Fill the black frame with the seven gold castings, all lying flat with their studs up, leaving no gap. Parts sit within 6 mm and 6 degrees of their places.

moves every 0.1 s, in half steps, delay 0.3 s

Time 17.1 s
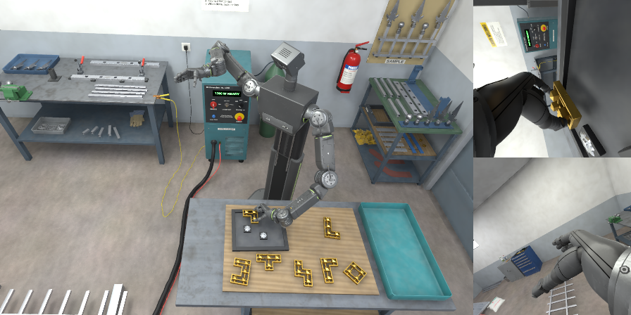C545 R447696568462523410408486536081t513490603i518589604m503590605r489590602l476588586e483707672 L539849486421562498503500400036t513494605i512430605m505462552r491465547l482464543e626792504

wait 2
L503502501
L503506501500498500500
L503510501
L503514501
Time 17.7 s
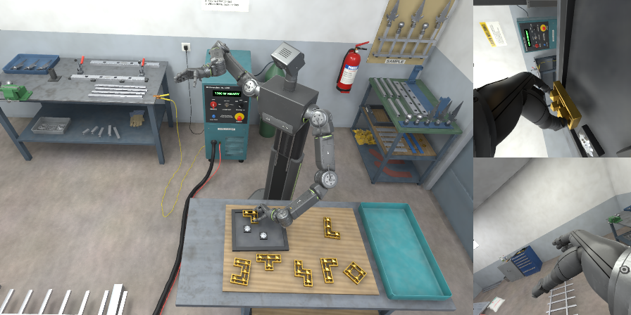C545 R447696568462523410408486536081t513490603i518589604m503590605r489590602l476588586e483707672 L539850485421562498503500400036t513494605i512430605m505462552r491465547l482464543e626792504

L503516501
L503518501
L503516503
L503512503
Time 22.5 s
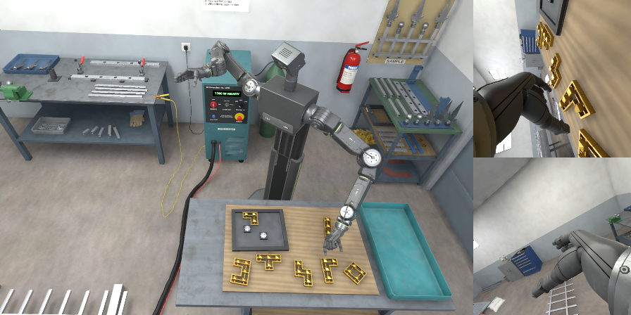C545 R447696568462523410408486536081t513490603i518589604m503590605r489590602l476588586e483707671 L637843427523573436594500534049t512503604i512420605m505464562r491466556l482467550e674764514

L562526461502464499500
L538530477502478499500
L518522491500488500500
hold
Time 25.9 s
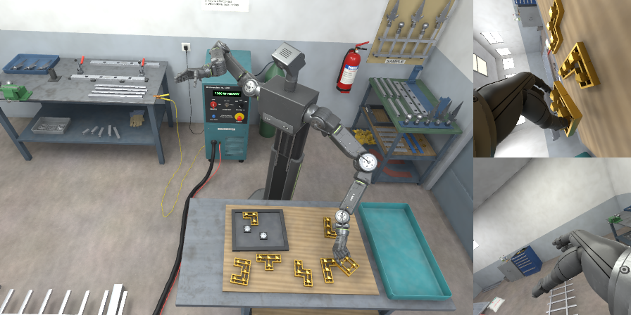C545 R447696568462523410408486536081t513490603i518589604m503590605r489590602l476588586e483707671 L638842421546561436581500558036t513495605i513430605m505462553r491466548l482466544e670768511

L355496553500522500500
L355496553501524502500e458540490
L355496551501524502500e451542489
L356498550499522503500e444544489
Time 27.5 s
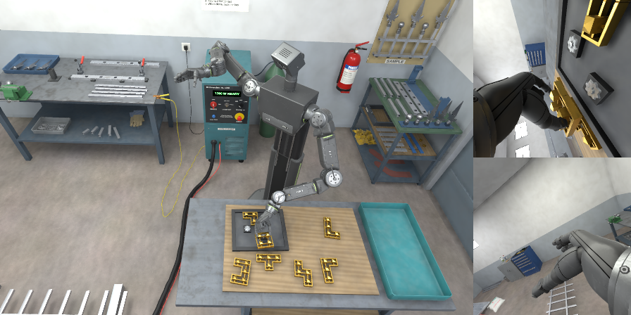C545 R447696568462523411408486536081t513490603i518589604m503590605r489590602l476588586e483707672 L541842454510562422599499512036t512494605i513430605m505462553r491465547l482465543e628795508

L459528516e457512512
L482536509e471510513
L493534505
hold
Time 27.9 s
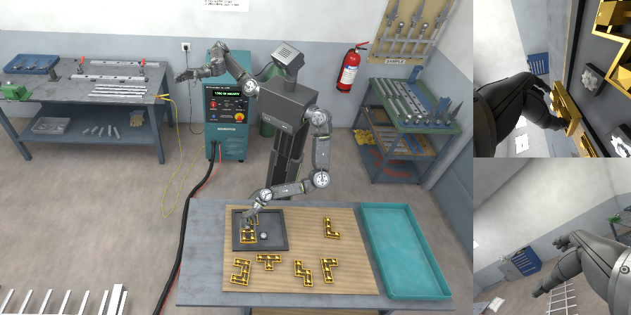C545 R446697568462523410408487536081t513490603i518589604m503590605r489590602l476588586e483707672 L525844459503562421600499504036t512494605i513430605m505462553r491465547l482465543e617797509

hold
hold
hold
hold
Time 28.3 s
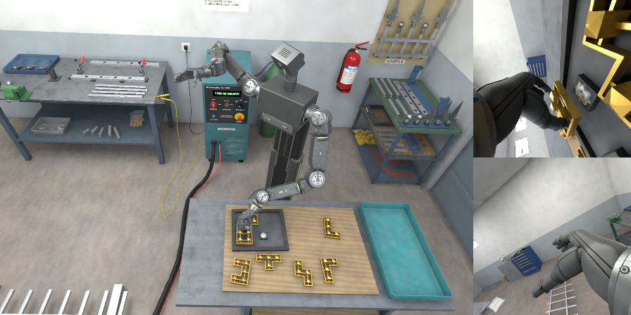C545 R447696568462523410408487536081t513490603i518589604m503590605r489590602l476588586e483707672 L523849459502562421600499503036t512494605i513430605m505462553r491465547l482465543e614798510

L504498500
L506498500
hold
hold
hold
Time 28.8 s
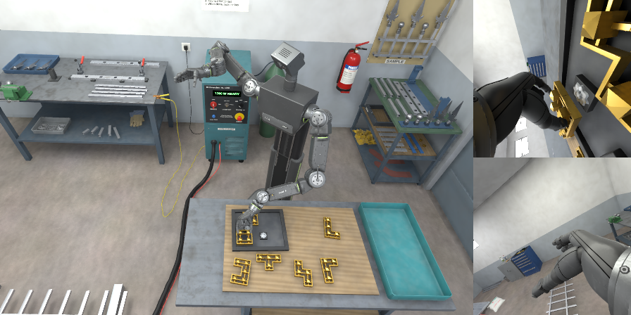C545 R447696568462523410408487536081t513490603i518589604m503590605r489590602l476588586e483707672 L523849459502562422600499503036t512494605i513430605m505462553r491465547l482465543e614798510

hold
L499498498501500502500
L499500496505498502500
L499502496
L500504500
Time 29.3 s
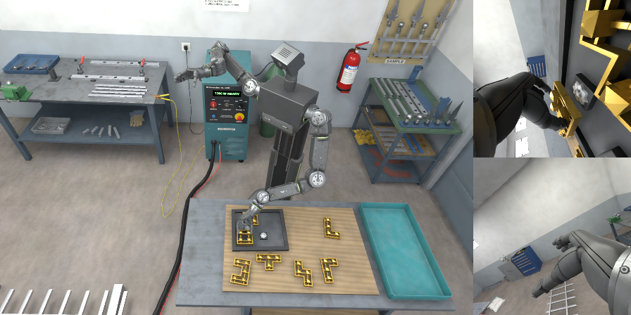C545 R447696568462523410408487536081t513490603i518589604m503590605r489590602l476588586e483707672 L523849459502562422600500503036t512494605i513430605m505462553r491465547l482465543e615798510

L501508502501500502500
L503510501
L503514501
L503516501
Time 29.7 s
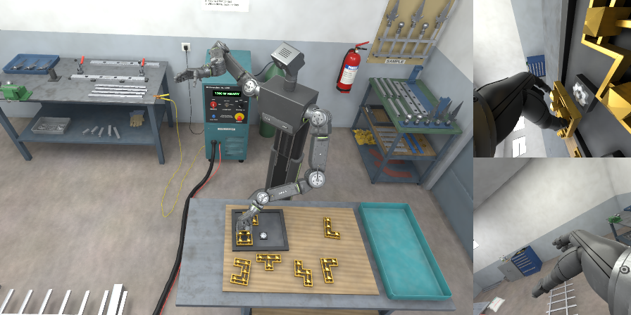C545 R446697568462523410408487536081t513490603i518589604m503590605r489590602l476588586e483707672 L523851459502564423600501503036t512494605i513430605m505462553r491465547l482465543e614798510

L500516500
L500514500
hold
hold
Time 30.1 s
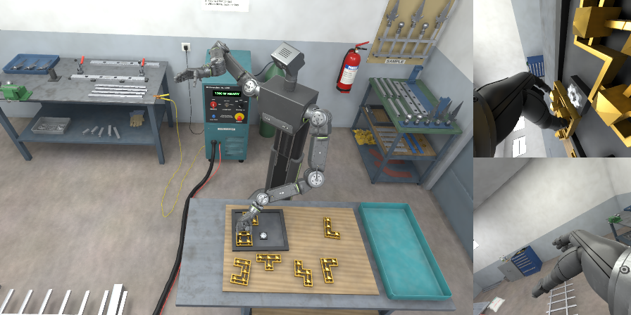C545 R447696568462523410408487536081t513490603i518589604m503590605r489590602l476588586e483707672 L523853459502564423600501503036t512494605i513430605m505462553r491465547l482465543e613798511

hold
Lt502477498r500499500
hold
hold
L501500502
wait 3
L502498499504500500500t501483499i501516499
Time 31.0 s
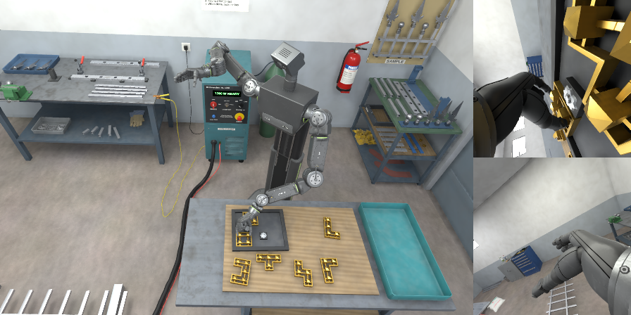C545 R447696568462523410408487536081t513490603i518589604m503590605r489590602l476588586e483707672 L522854459502564423600501503036t512495605i513430605m505462553r492464547l482465543e612799512

L502498499506500500500t500494500i500506500
Lt500501500i500499500
Lt500501500i500499500
Lt500502500i500499500
Lt500502500i500498500
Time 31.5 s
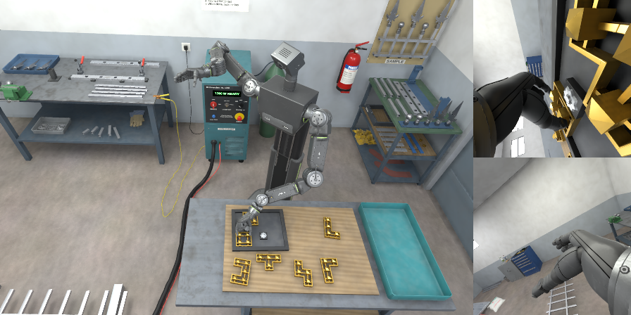C545 R447696568462523410408487536081t513490603i518589604m503590605r489590602l476588586e483707672 L522854459502566425600501503038t512496605i513429605m505462553r492464547l482465543e612798511

L503498501501500502500t500505500i500493500m500500501r500501501l500500501
Li500492500m500501505r500502503l501502502
Lt501502500i500495500m500500505r500501505l500501503
L503496501m500500505
L503488501m500500505r500500502l500501505
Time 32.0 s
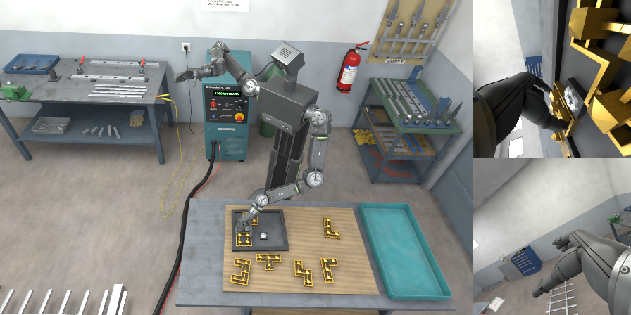C545 R446697568462523410408487536081t513490603i518589604m503590605r489590602l476588586e483707672 L522854459502566425600501503045t512500605i512423606m505463554r492465548l482465543e612798511

L503476501t500501500i500499500r500500502
L504464499
L509456496500496500500r500500502
L522452492500490500500r500500502
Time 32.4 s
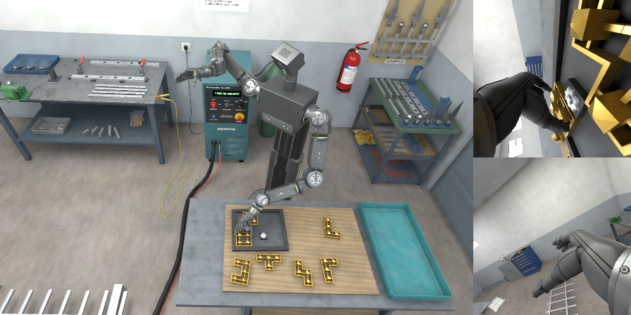C545 R446696568462523410408487536081t513490603i518589604m503590605r489590602l476588586e483707672 L522853459502566425600501503048t513501605i512420605m505463561r492466552l482467548e613798510

L543456484500482500500
L565466475500472500500
L589478464500460500500e543498501
L612488456500450500500
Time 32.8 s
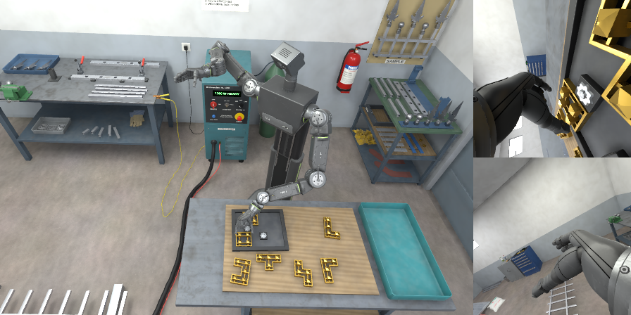C545 R446697568462523410408487536081t513490603i518589604m503590605r489590602l476588586e483707672 L524847458504566425600501506049t512502605i512419605m505463562r492466555l482468550e616796508

L626492448500444500500
L636496446500440500500
L638496446500440500500
L639496443500438500500
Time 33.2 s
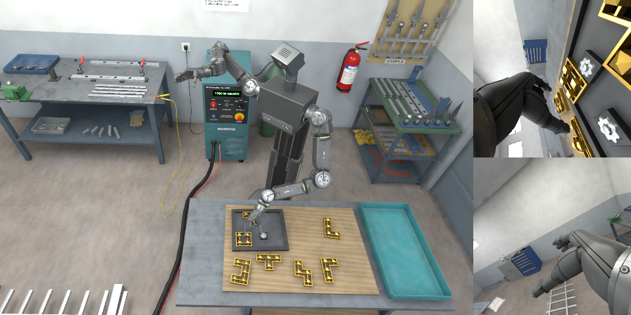C545 R447696568462523410408487536081t513490603i518589604m503590605r489590602l476588586e483707672 L539843452520567428596501528049t512503605i512419605m505463562r492466555l482468550e624796509

L637498444500438500500e530494499
L639500443502438499500
L637500444502438499500
L639500443500438500500
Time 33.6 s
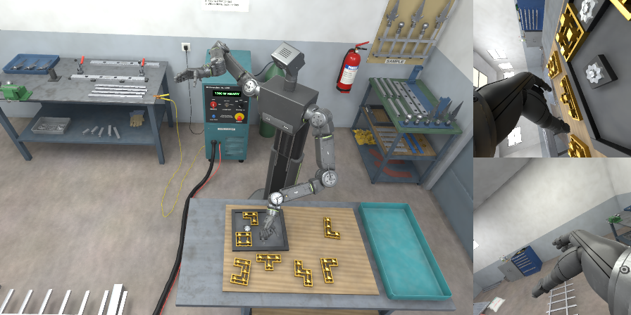C545 R447696568462523410408486536081t513490603i518589604m503590605r489590602l476588586e483707672 L562842443543567439581501558049t512503605i512419605m505463562r492466555l482468550e631796510

L639500443499438498500
L641500442499438498500
L641500442500438500500
L641502442500438500500
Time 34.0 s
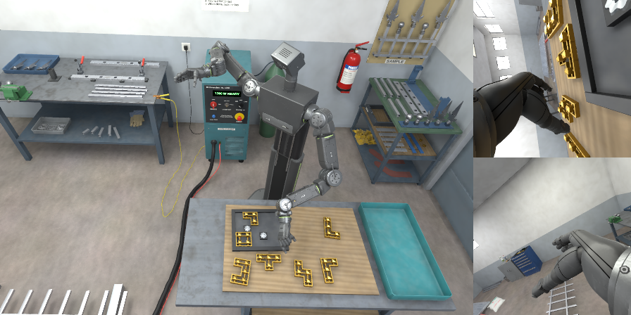C545 R447696568462523410408486536081t513490603i518589604m503590605r489590602l476588586e483707672 L584843434561568458557501583049t512503605i512419605m505463562r492466555l482468550e634794509

L631504446500442500500e488480473
L617508454500450500500
L595516462500460500500
L569528474500470500500
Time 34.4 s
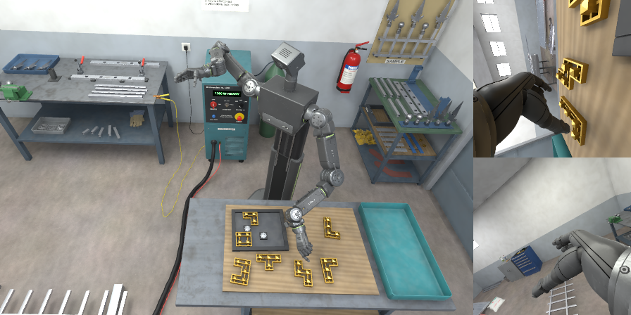C545 R447696568462523410408486536081t513490603i518589604m503590605r489590602l476588586e483707672 L607843425571568481525500597049t512503605i512419605m505463562r492466555l482468550e634792507

L543530484500482500500
L521522494
L508510499
hold
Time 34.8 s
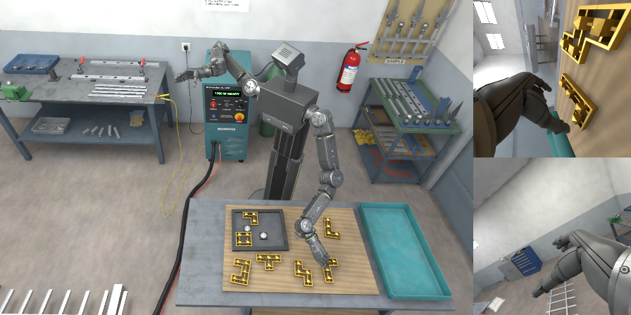C545 R447696568462523410408486536081t513490603i518589604m503590605r489590602l476588586e483707672 L623846420574567498503500600049t512503605i512419605m505463562r492466555l482468550e630790503

L503500501500500500500
hold
hold
L500514500
